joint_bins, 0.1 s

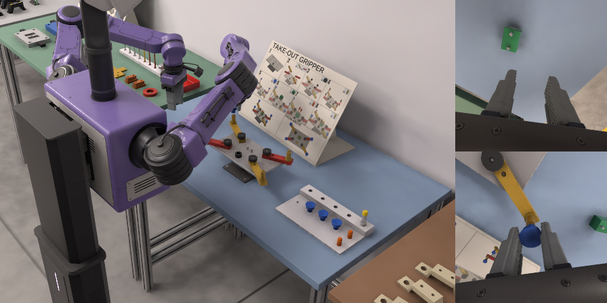R joints 113 -7 59 56 -24 -93 36, 556 66 997, 0 0 -100, -70 71 0, 28. L joints 126 59 53 118 76 92 -41, 444 242 971, 1 0 -100, -91 -42 0, 40. Torso joints 746. Base. Camera -562 -1171 1938, 55 62 -56, 75 -66 1

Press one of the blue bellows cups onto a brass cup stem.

128 128 128 127 128 128 127 0 128 128 128 128 128 128 128 109 128 128 128 128
